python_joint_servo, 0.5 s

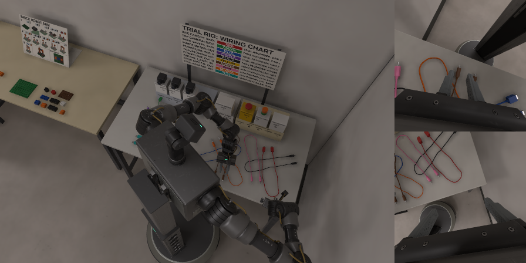R joints 38 67 -59 131 -65 -35 111, 391 -342 209, 33 16 -93, 42 -91 0, 110. L joints 62 9 -107 81 -55 5 17, 352 0 75, -39 -31 -86, -62 79 -1, 30. Torso joints 926. Base. Camera -194 -463 1874, 29 38 -88, 79 -62 -1
right.servo_j([0.666, 1.178, -1.031, 2.287, -1.143, -0.616, 1.945])
right.gripper.move(0.110)
left.servo_j([1.088, 0.158, -1.859, 1.420, -0.963, 0.084, 0.301])
left.gripper.move(0.030)
torso.move(0.926)
base.move(0.000, 0.000, 0.000)

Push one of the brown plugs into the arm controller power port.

right.servo_j([0.664, 1.180, -1.031, 2.286, -1.139, -0.614, 1.941])
left.servo_j([1.075, 0.098, -1.888, 1.338, -0.968, 0.112, 0.244])
base.move(0.000, 0.000, -0.001)
